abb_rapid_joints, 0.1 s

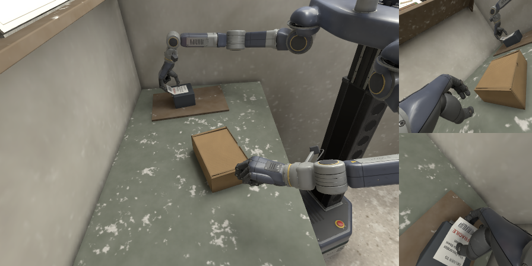R joints 48 84 -69 36 72 -79 -7, 602 -494 963, -32 4 -95, 94 -13 -32, 42, tips 15 19 124, 24 77 125, 6 76 125, -10 40 65, -21 39 59. L joints 72 81 -99 93 -44 28 117, 550 209 987, 34 -36 -87, -59 64 -50, 24, tips 15 -27 125, 24 -66 125, 6 -66 125, -10 -40 66, -22 -39 60. Torso joints 574. Base. Camera 800 626 1575, -21 -74 -64, -94 34 -9
T_ROB_R: MoveAbsJ [48.1,83.8,-69.2,35.5,71.6,-78.7,-7.1], vmax, fine, tool0;
T_ROB_R: g_MoveTo 42.4;
T_ROB_R: Set_thumb [15.0,18.9,124.2];
T_ROB_R: Set_index [23.7,76.6,125.3];
T_ROB_R: Set_middle [6.4,76.1,125.0];
T_ROB_R: Set_ring [-10.0,40.5,65.2];
T_ROB_R: Set_little [-21.1,39.0,58.8];
T_ROB_L: MoveAbsJ [71.9,81.0,-98.8,92.7,-43.9,28.2,117.2], vmax, fine, tool0;
T_ROB_L: g_MoveTo 24.5;
T_ROB_L: Set_thumb [15.1,-26.9,124.7];
T_ROB_L: Set_index [23.5,-66.5,125.5];
T_ROB_L: Set_middle [6.1,-66.3,124.8];
T_ROB_L: Set_ring [-9.8,-40.4,66.1];
T_ROB_L: Set_little [-21.6,-38.9,59.6];
Set_torso [573.9];
Set_base [0.0,0.0,0.0];

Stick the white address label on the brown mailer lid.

T_ROB_R: MoveAbsJ [50.0,83.6,-68.7,38.9,71.4,-78.6,-5.8], vmax, fine, tool0;
T_ROB_R: g_MoveTo 38.0;
T_ROB_R: Set_thumb [15.2,21.6,124.3];
T_ROB_R: Set_index [23.7,74.0,125.2];
T_ROB_R: Set_middle [6.4,73.9,125.1];
T_ROB_R: Set_ring [-10.0,40.2,65.9];
T_ROB_R: Set_little [-21.0,38.9,58.7];
T_ROB_L: g_MoveTo 24.3;
T_ROB_L: Set_thumb [15.4,-27.7,123.9];
T_ROB_L: Set_index [24.1,-66.6,124.8];
T_ROB_L: Set_middle [6.1,-66.5,124.8];
T_ROB_L: Set_ring [-9.9,-39.7,65.5];
T_ROB_L: Set_little [-21.4,-38.9,59.7];
